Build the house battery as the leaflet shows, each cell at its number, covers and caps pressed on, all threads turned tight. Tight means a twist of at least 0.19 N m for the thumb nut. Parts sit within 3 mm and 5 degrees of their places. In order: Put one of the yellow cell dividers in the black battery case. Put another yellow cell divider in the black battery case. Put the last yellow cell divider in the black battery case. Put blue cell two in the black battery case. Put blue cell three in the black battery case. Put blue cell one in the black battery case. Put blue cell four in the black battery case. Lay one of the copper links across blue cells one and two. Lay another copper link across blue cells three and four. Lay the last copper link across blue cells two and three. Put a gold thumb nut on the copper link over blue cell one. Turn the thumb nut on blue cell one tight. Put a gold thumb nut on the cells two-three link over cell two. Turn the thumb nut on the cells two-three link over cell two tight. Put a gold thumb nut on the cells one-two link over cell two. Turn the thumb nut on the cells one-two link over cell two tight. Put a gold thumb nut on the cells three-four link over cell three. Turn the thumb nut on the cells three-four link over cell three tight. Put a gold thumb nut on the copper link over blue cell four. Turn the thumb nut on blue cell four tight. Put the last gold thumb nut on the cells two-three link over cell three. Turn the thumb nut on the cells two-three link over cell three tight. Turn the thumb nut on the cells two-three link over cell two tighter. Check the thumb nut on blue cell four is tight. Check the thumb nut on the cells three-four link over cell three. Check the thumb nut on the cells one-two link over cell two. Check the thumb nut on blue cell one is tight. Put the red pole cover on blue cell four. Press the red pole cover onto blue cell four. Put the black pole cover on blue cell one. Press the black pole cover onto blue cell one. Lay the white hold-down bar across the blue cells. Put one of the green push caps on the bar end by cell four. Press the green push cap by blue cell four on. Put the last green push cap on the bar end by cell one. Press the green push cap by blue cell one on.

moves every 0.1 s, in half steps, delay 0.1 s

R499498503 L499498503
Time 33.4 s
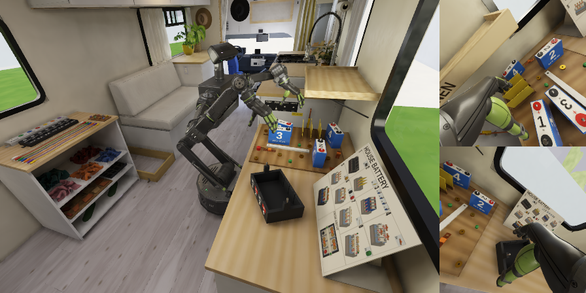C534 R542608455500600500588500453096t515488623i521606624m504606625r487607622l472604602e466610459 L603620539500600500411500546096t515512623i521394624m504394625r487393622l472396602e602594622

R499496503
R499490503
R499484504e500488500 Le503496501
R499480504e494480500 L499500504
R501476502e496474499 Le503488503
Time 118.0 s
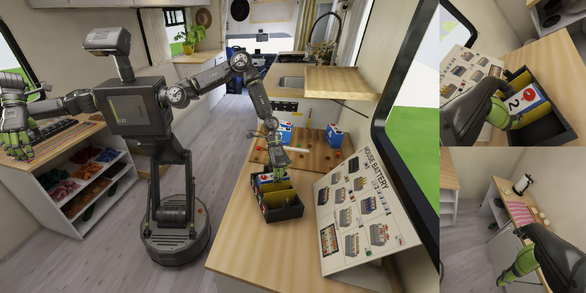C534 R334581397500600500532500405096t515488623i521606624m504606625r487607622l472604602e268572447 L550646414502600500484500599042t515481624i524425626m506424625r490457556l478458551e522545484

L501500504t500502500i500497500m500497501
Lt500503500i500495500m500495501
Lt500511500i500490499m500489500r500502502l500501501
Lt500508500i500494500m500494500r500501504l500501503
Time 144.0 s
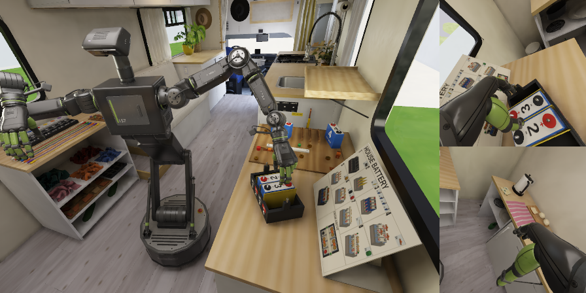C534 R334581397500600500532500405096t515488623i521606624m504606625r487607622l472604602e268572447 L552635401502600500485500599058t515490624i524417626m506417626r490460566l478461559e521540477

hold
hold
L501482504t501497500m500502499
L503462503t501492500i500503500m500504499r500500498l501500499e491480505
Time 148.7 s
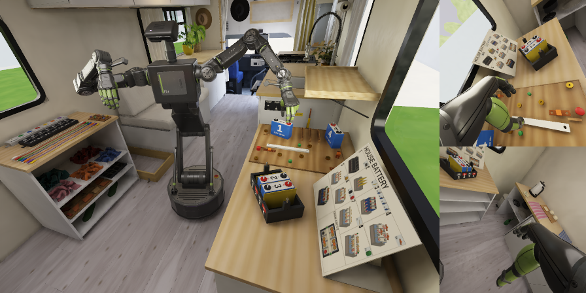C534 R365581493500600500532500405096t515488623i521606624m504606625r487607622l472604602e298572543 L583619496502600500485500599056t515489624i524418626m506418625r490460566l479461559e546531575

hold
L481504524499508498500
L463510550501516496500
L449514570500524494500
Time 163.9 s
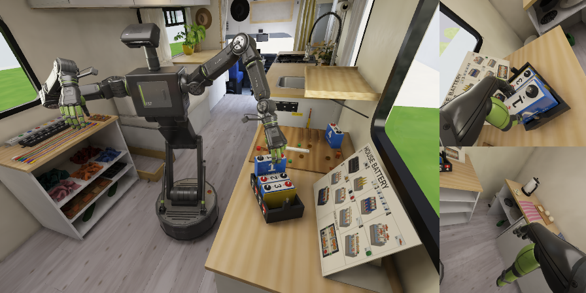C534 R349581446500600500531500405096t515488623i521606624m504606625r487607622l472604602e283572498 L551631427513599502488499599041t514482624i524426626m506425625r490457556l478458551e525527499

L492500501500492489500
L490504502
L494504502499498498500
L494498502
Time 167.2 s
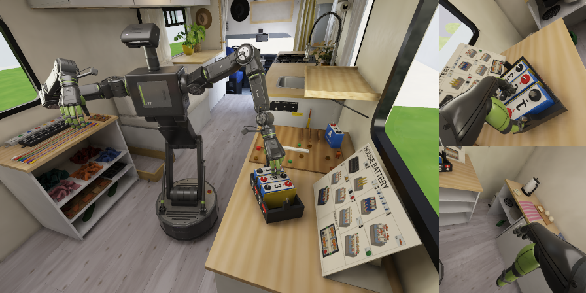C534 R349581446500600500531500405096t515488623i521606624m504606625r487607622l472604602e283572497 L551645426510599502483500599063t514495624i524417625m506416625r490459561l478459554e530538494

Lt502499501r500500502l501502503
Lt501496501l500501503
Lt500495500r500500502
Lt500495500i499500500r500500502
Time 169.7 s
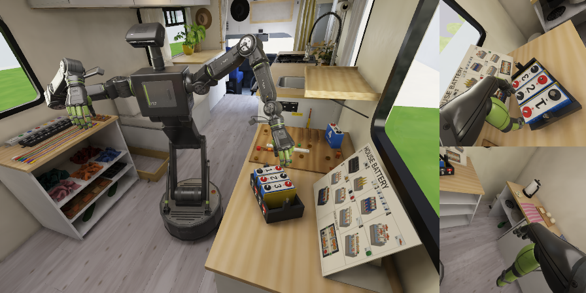C534 R360581445500600500531500405096t515488623i521606624m504606625r487607622l472604602e293572496 L562634425511599502483500598058t515489624i523417625m506416625r490460566l478461559e535530496

B501554502
B501552501
B501547501
B501540501
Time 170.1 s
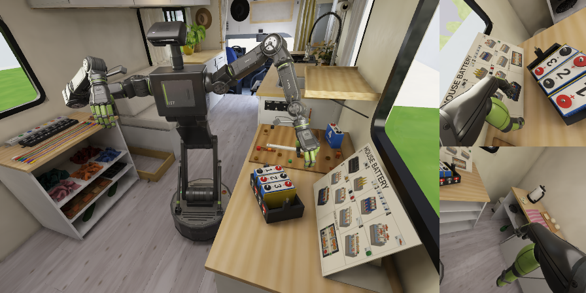C534 R387581442499600500532500405096t515488623i521606624m504606625r487607622l472604602e320572493 L589635424510599502482499598058t515489624i523417625m506416625r490460566l478461559e563530494

B501530501
B501519501
hold
hold
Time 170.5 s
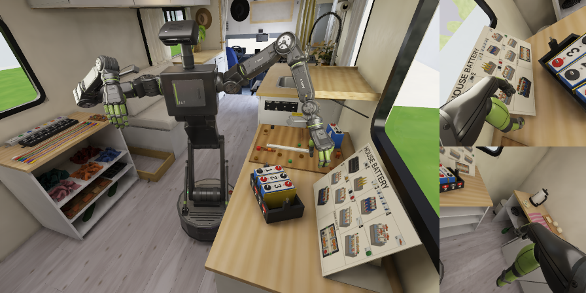C534 R396581441499600500532500405096t515488623i521606624m504606625r487607622l472604602e329572492 L598635423510599502482500598058t515489624i523417625m506416625r490460566l478461559e572529493

hold
hold
hold
hold
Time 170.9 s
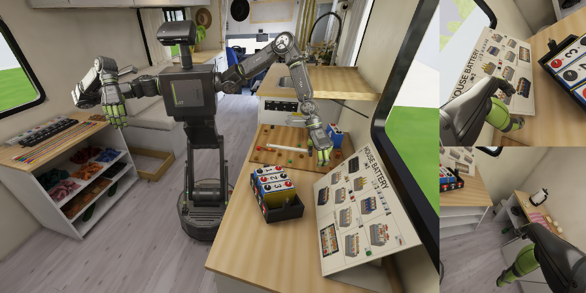C534 R395581441500600500532500405096t515488623i521606624m504606625r487607622l472604602e329572491 L597634423510599502482500598058t515489624i523417625m506416625r490460566l478461559e572530493

hold
hold
R498500501
hold
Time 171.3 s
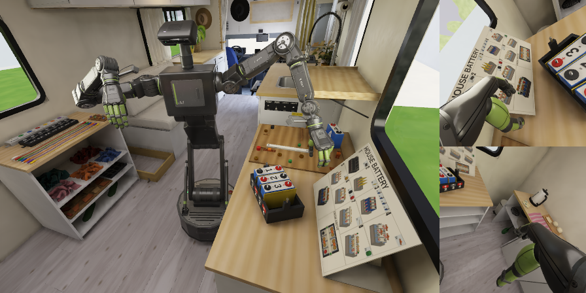C534 R396581441500600500532500405096t515488623i521606624m504606625r487607622l472604602e329572491 L597634423510599502482500598058t515489624i523417625m506416625r490460566l478461559e572530493

R501498502 L502498506500498500500t500505500i500495500m500495500
L506496521501490496500
L509494537503482490500
L511494553503476486500t500502500
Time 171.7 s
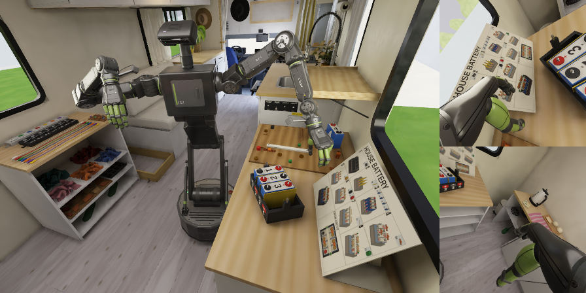C534 R396581441500600500532500405096t515488623i521606624m504606625r487607622l472604602e329572491 L598634427513599504475499597067t515494624i523412625m506412625r490460566l478461559e569527492

L515492565505470483500
L518492568507468483500
L518492566508468482500
L518492566509470484500e457478471
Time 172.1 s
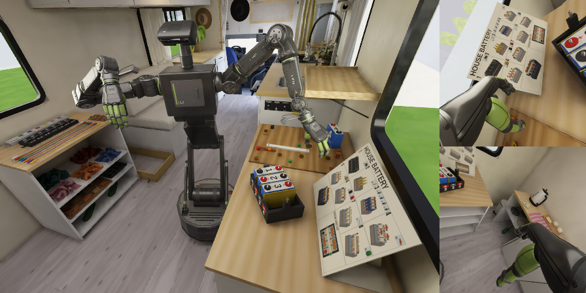C534 R396581441500600500532500405096t515488623i521606624m504606625r487607622l472604602e329572491 L602632441524596512454500589068t515495624i523412625m506412625r490460566l478461559e560519488

L518492566510468486500e467484480
L519494565512468485500e474490482
L519494565514468486500e479494482
L520494567514468486500e488496490
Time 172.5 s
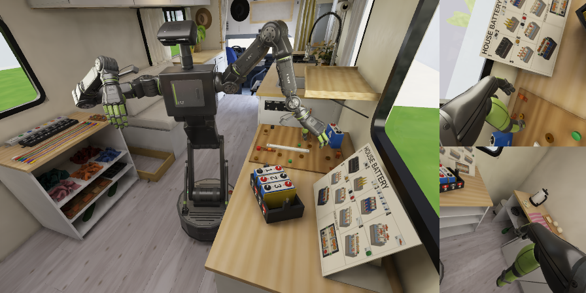C534 R395581441500600500532500405096t515488623i521606624m504606625r487607622l472604602e329572491 L606631456530592526434500575068t515495624i523412625m506412625r490460566l478461559e554517484

L519494565512468487500e494498494
L521494565513468489500e497500492
L521492565516468490500e498504490
L523494564516468490500e501506491
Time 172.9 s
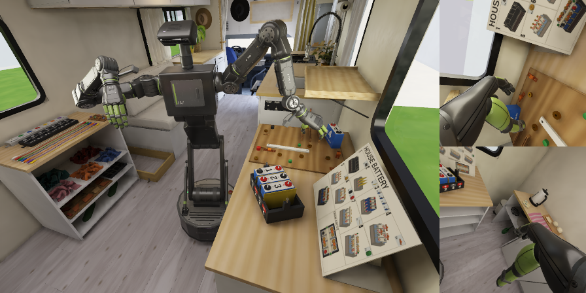C534 R395581441500600500532500405096t515488623i521606624m504606625r487607622l472604602e329572491 L610629470529586542418500557068t515495624i523412625m506412625r490460566l478461559e554517483

L523494564516470490500e511510500
L523494562516470492500e521510511
L523494564517468494500e531514521
L523496564519468493500e537516527
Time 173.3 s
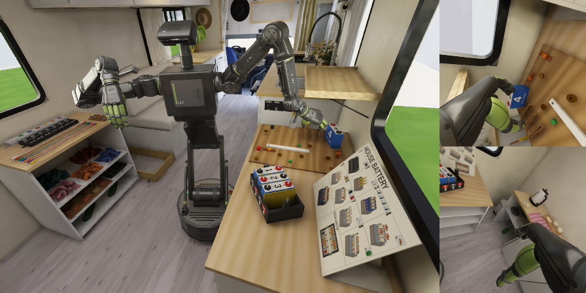C534 R395581441500600500532500405096t515488623i521606624m504606625r487607622l472604602e329572491 L615628485522578558407500536068t515495624i523412625m506412625r490460566l478461559e558519486

L525498563519468493500e544524533
L525514563518470496500e552536532
L525536557516474498500e551550518
L526562537510484498500
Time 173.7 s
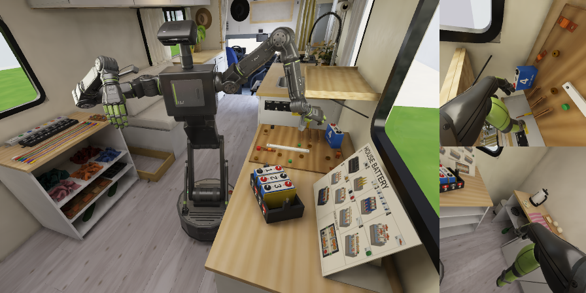C534 R395581441500600500532500405096t515488623i521606624m504606625r487607622l472604602e329572491 L620631499510569572401500514068t515495624i523412625m506412625r490460566l478461559e569527492

L536576517504494499500
L564554513
L591526516
L603506520
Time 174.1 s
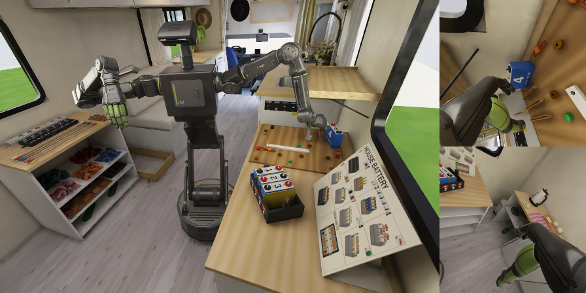C534 R396581441500600500532500405096t515488623i521606624m504606625r487607622l472604602e329572491 L633642503508567573401500511068t515495624i523412625m506412625r490460566l478461559e578540493

L604500522e523538515
L605498519e523542515
L600496517
L586496514
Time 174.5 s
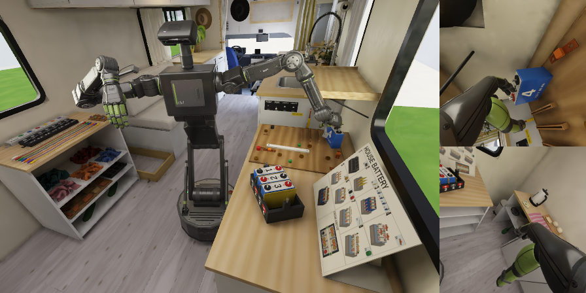C534 R396581441500600500532500405096t515488623i521606624m504606625r487607622l472604602e329572491 L655642508508567574401500511068t515495624i523412625m506412625r490460566l478461559e583550497

L565498510
L534498505
L511496500
L499496498499500498500
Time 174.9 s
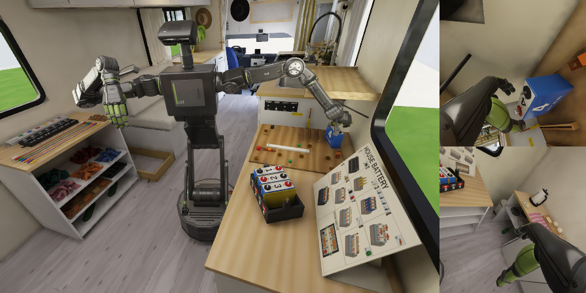C534 R396581441500600500532500405096t515488623i521606624m504606625r487607622l472604602e329572491 L664642510508567573401500511068t515495624i523412625m506412625r490460566l478461559e585556501

L497496499
L498502501
L497520499500502500500
L497536499499502498500
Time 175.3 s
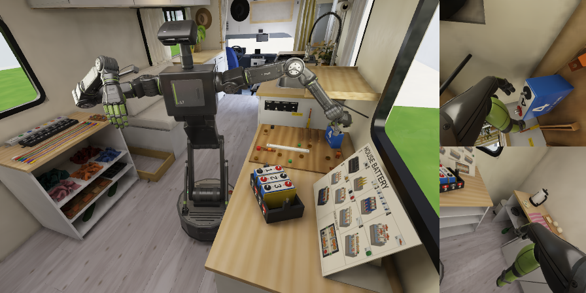C534 R396581441500600500532500405096t515488623i521606624m504606625r487607622l472604602e329572491 L664643510508567573401500511068t515495624i523412625m506412625r490460566l478461559e585556501

L497536499
L498528501
L497516499
L498506501
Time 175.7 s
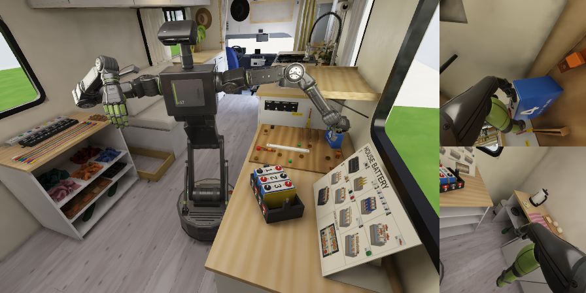C534 R396581441500600500532500405096t515488623i521606624m504606625r487607622l472604602e329572491 L664651510509568573401501511068t515495624i523412625m506412625r490460566l478461559e587563503

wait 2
Lt500499500i500501500m500501500
L499498498t500495500i500505500m500505500
hold
Lt500495500i500505500m500505500
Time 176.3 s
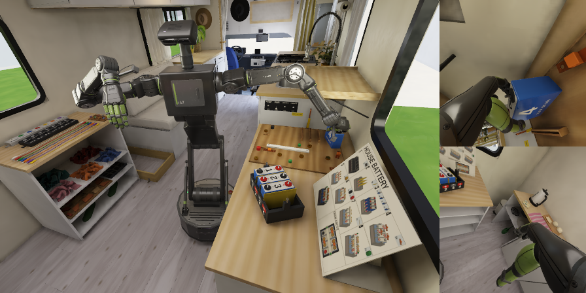C534 R396581441500600500532500405096t515488623i521606624m504606625r487607622l472604602e329572491 L664651510509568573401501511065t515493624i523414625m506413625r490460566l478461559e587563503

Lt500496500i500505500m500505500
Lt500496500i500505500m500505500
Lt500496500i501505500m500505500
Lt500496500i501505500m500505500
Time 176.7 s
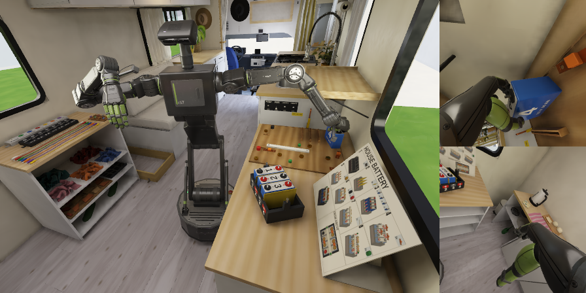C534 R396581441500600500532500405096t515488623i521606624m504606625r487607622l472604602e329572491 L664651510509568573401501511051t515487624i523421625m506420625r490460566l478461559e587563503

Lt500496500i500505500m500505500
L498498501t500496500i499500500m500501500
Lt500496500i500499500m500499500
Lt501489498i499507499m500506498
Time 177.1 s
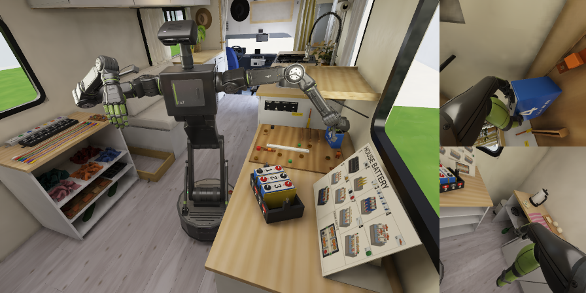C534 R396581441500600500532500405096t515488623i521606624m504606625r487607622l472604602e329572491 L664651510509568573401501511046t515483625i524422626m506422626r490460566l478461559e587563503

Lt502471493i499518497m499517495r500500498l501499498
Lt504456483i498527493m499526491r500500497
Lt505454480i497528492m499527490l501499497
Lt505452478i497529491m499528489r500500497
Lr500500497l500500498
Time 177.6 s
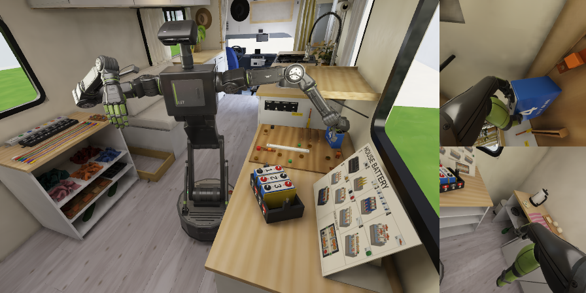C534 R396581441500600500532500405096t515488623i521606624m504606625r487607622l472604602e329572491 L664651510509568573401501512041t515480624i524424625m506424625r490460563l479460557e587563503

Lt505453479r500500497l500500498
Lr500500497l500500498
hold
L496494499r500499497l500499498
L496486499
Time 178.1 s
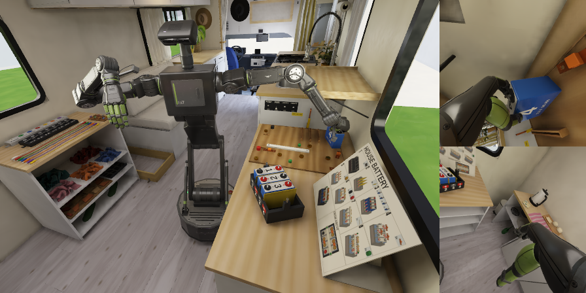C534 R396581441500600500532500405096t515488623i521606624m504606625r487607622l472604602e329572491 L664651510509568573401501512041t515480624i524424625m506424625r491460559l479460554e587563503

L494476494
L489466487t504452478r499499499l500499498
L481456477
L472456470502502499500m499525490r499499499e485458476
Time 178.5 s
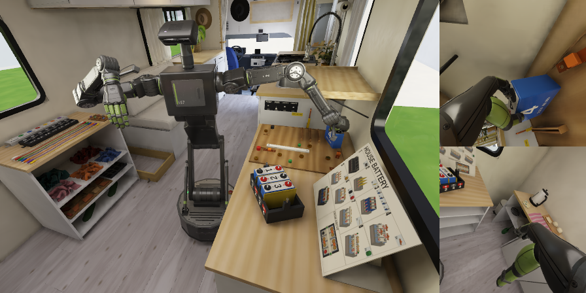C534 R396580441499600500532500405096t515488623i521606624m504606625r487607622l472604602e329572491 L662648508509568573401501512041t519481625i524424625m506426625r490459557l478459552e586557501

L465456462502504499500
L458464456502504499500
L456472454500504500500t500451478m500525490r500498499
L454480455500506500500
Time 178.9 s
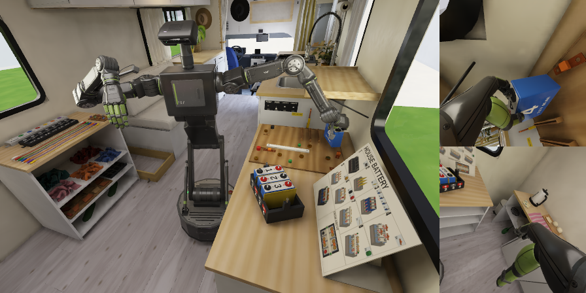C534 R396581441500600500532500405096t515488623i521606624m504606625r487607622l472604602e329572491 L655642500511567573401501514041t519481625i524424625m506425625r490458556l478458551e582549496

L456480456502506499500
L454484455502506499500
L454488455500504500500t499451478
L454490455500504500500
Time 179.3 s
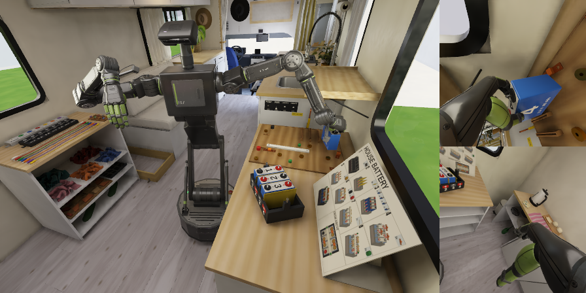C534 R396581441500600500532500405096t515488623i521606624m504606625r487607622l472604602e329572491 L647640491514567573402501518041t518481625i525424625m507425625r490457556l478458551e581546494

L454490455500504500500e490494478
L452492456500504500500e487492477
L452492456500506500500e490496478
L452492456500506500500e492500479
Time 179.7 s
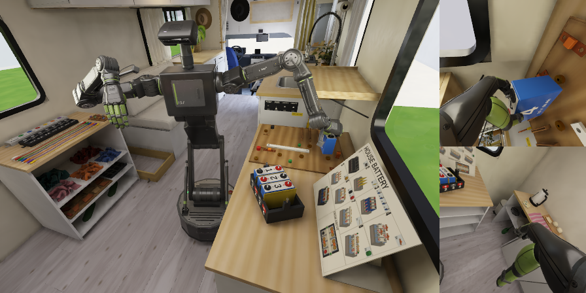C534 R396581441500600500532500405096t515488623i521606624m504606625r487607622l472604602e329572491 L637640480517567572402501522041t517481624i525425625m508425625r490457556l478458551e578545489

L455494459500504500500e492502477
L459500462500504500500e491506476
L464504466e492510477
L471504472500502500500e493508481
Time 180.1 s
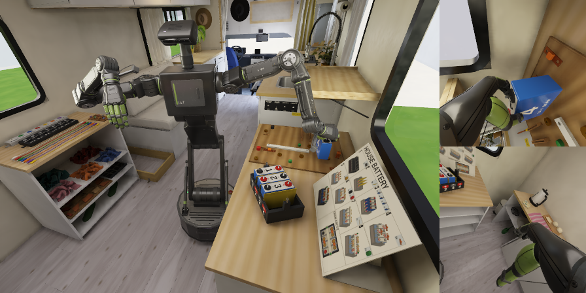C534 R396581441500600500532500405096t515488623i521606624m504606625r487607622l472604602e329572491 L629641472519567572403501525041t517481624i525425625m508425625r490457555l478458551e577545485

L476502481500502500500
L482498485500502500500
L488496491
hold
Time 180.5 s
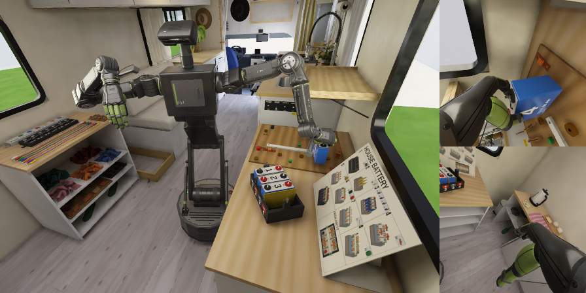C534 R396581441500600500532500405096t515488623i521606624m504606625r487607622l472604602e329572491 L624643467520567572404501527041t517481624i525425625m508425625r490457556l478458551e575547481

hold
hold
hold
L496502501498500501500
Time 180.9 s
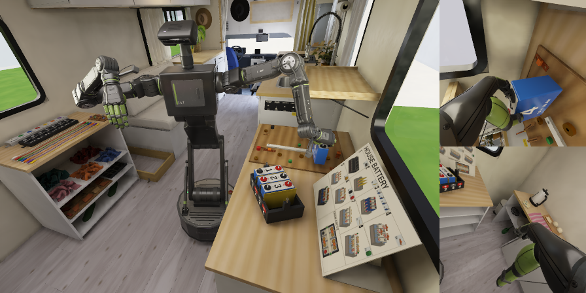C534 R396581441500600500532500405096t515488623i521606624m504606625r487607622l472604602e329572491 L624644467520567572404501527041t517481624i525425625m508425625r490457556l478458551e575547481

L496514501
L498518501498500501500
L498514501
L496508501
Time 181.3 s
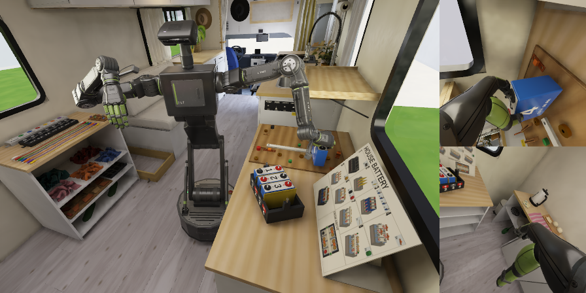C534 R396581441500600500532500405096t515488623i521606624m504606625r487607622l472604602e329572491 L624647467520568571404500527041t517481624i525425625m508425625r490457556l478458551e576550481

L496504499500502500500
hold
L497492499500500500500
L498490501
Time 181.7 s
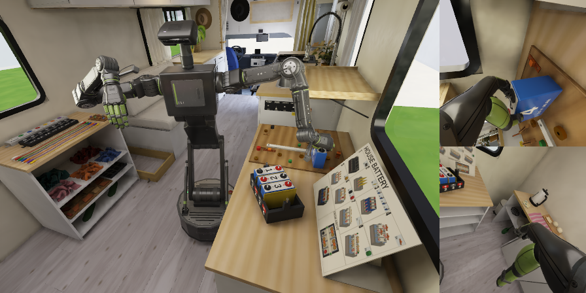C534 R396581441500600500532500405096t515488623i521606624m504606625r487607622l472604602e329572491 L624650467520568571404500527041t517481624i525425625m508425625r490457556l478458551e577552480

Lt500452478
hold
hold
L496490499
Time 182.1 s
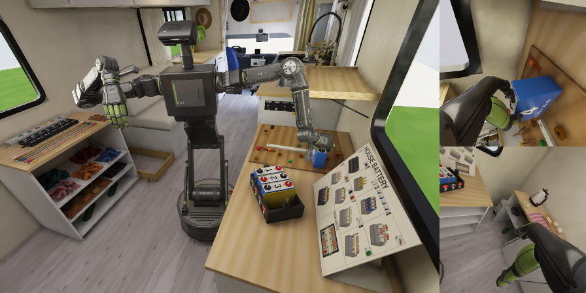C534 R396581441500600500532500405096t515488623i521606624m504606625r487607622l472604602e329572491 L624650467520568571404500527041t515481624i525425625m508425625r490457555l478458551e577552480

hold
hold
hold
hold
L498496501
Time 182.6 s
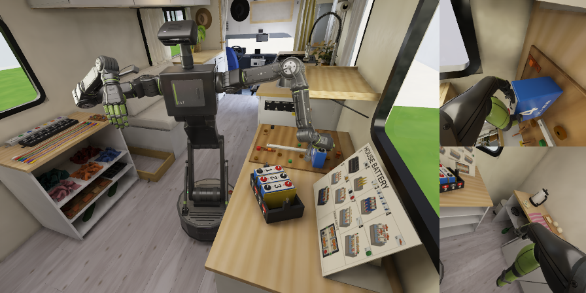C534 R396581441500600500532500405096t515488623i521606624m504606625r487607622l472604602e329572491 L624650467520568571404500527041t515481624i525425625m508425625r490457555l478458551e577552480

L498500501
L496502501
L496502501t503451478i497527492
L496504501
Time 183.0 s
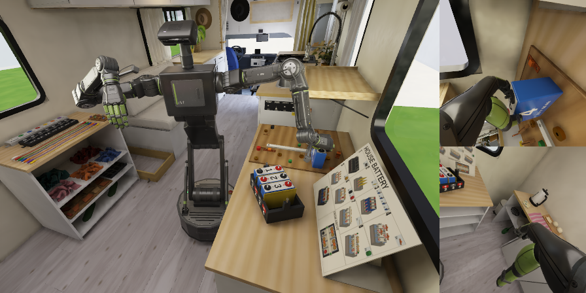C534 R396581441500600500532500405096t515488623i521606624m504606625r487607622l472604602e329572491 L624651467520568571404500527041t513481624i525426625m507425625r490457556l478458551e577553480

L498492501
hold
hold
hold
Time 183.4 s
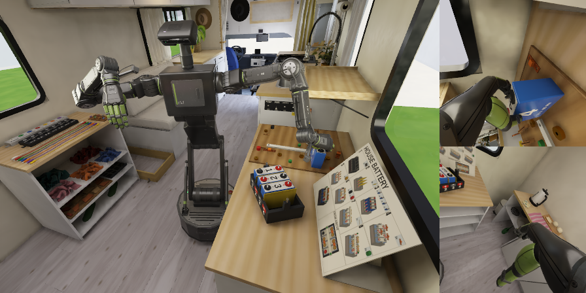C534 R396581441500600500532500405096t515488623i521606624m504606625r487607622l472604602e329572491 L623651467520568571404500527041t513482624i526426625m508425625r490457556l478458551e577553480

hold
Lt506451478
L498492501
hold
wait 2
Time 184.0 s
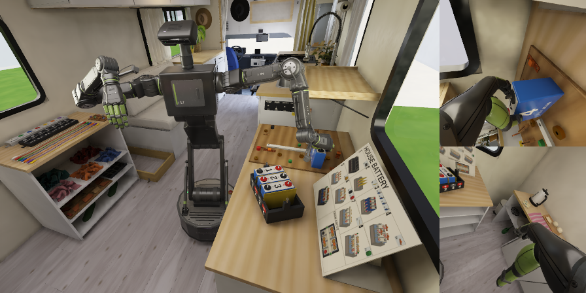C534 R396581441500600500532500405096t515488623i521606624m504606625r487607622l472604602e329572491 L623651467520568571404500527041t514482624i526426625m508425625r490457555l478458551e577553480

L498492501
hold
Lt506450478i495526492m497526490
hold
L498498501t504461487i496520495m498520493
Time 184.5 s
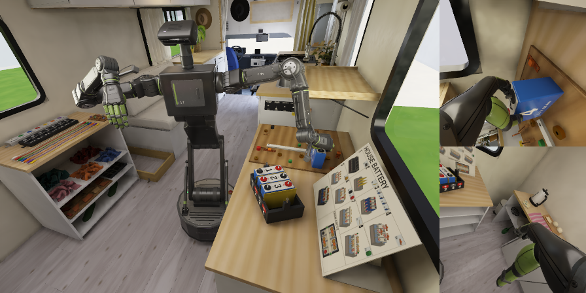C534 R396581441500600500532500405096t515488623i521606624m504606625r487607622l472604602e329572491 L623651467520568571404500527041t516482624i525426625m507425625r490457555l478458551e577553480

Lt499486498i500507499m501507499
L499498503t498501500i502499500m501499500
Lt498503500i502497500m501496500
Lt499504499i501495499m501495499
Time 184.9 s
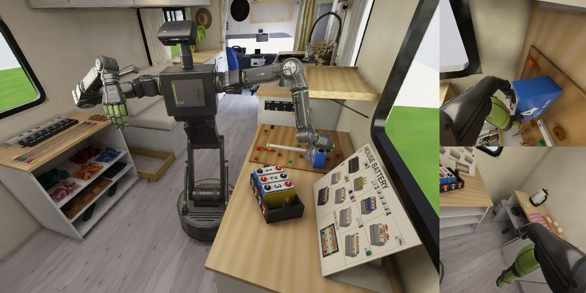C534 R396581441500600500532500405096t515488623i521606624m504606625r487607622l472604602e329572491 L624651467520568571404500527046t516485625i526423626m508423626r490457555l478458551e577553480

Lt499515498i499484499m500483499r500502504l500502504
Lt500513499i498487500m499488500l500501503
Lt500507500i498493500m498494500r500502507l501502506
Li499501500m499501500r500501504l501501503
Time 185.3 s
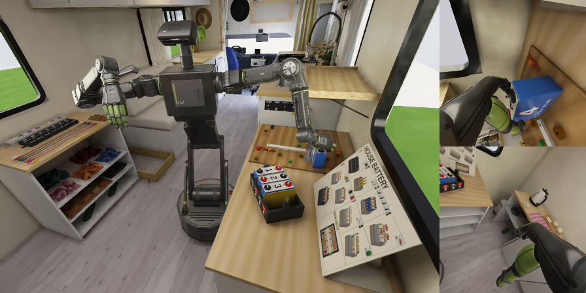C534 R396581441500600500532500405096t515488623i521606624m504606625r487607622l472604602e329572491 L624651467520568571404500527072t515497624i525410625m507410625r490459560l478460554e577553480

Lt500498501i499502500l500500502
Lr500500502l500500502
Lr500500502
Lt500499500r500500502
Lr500500502l500500502
L501496502
L501490502l501500501
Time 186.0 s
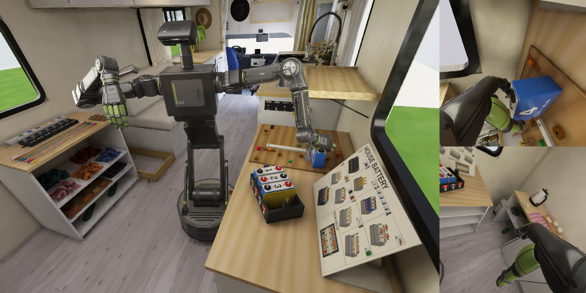C534 R396581441500600500532500405096t515488623i521606624m504606625r487607622l472604602e329572491 L623651467520568571404500527068t515495625i524412625m507411625r490459565l478461559e577553480

L499484503
L498476501
L500470500
L500466500
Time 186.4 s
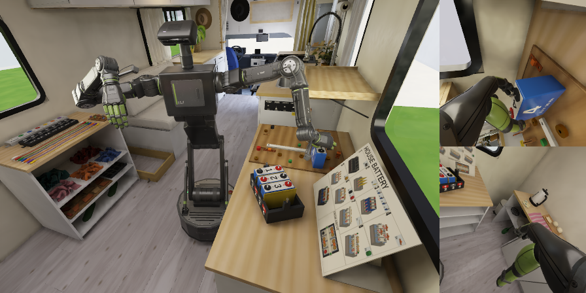C534 R396581441500600500532500405096t515488623i521606624m504606625r487607622l472604602e329572491 L623648467520568571404500527068t515495625i524412625m507411625r490459566l479461560e577551482

L501468502
L501480502
hold
hold
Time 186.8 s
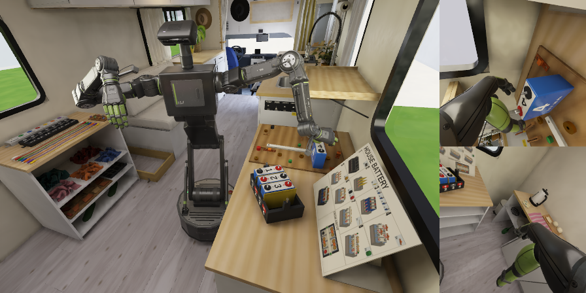C534 R396581441500600500532500405096t515488623i521606624m504606625r487607622l472604602e329572491 L623642467520568571404500527068t515495625i524412625m507411625r490459566l479461559e576546484

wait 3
L501502502
hold
hold
L500498500
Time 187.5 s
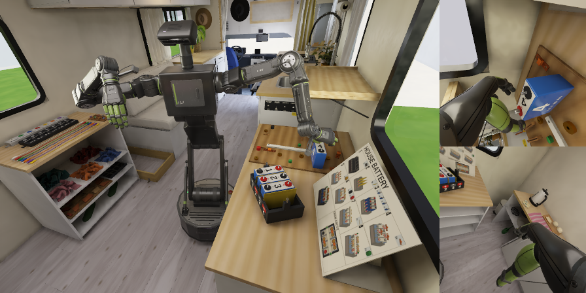C534 R396581441500600500532500405096t515488623i521606624m504606625r487607622l472604602e329572491 L624643467520568571404500527068t515495625i524412625m507411625r490459566l479461559e576547484

hold
L501498502498500501500t500496500i500506500m500505500
L501496502491500503500
L501494502482500504500t500496500m500505500
L501492502475500507500t500496500i500502500
